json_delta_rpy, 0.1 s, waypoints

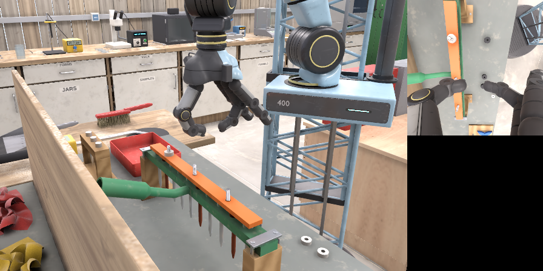R 529 -137 220, 0 1 -100, -80 59 0, 32, tips 0 -29 158, 30 119 162, 0 26 160, -30 125 157. Camera 1210 144 495, -85 -38 -36, -40 92 -1

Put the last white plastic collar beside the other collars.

{"arm": {"position": {"x": -2.0, "y": -55.7, "z": -5.1}, "rotation": {"roll": -0.4, "pitch": -0.1, "yaw": 1.9}, "thumb": {"thumb_x": 0.0, "thumb_y": 0.1, "thumb_z": 0.1}, "index": {"index_x": 0.0, "index_y": 5.6, "index_z": -5.6}, "middle": {"middle_x": 0.0, "middle_y": 0.1, "middle_z": -0.1}, "ring": {"ring_x": 0.0, "ring_y": -0.2, "ring_z": 0.7}}}
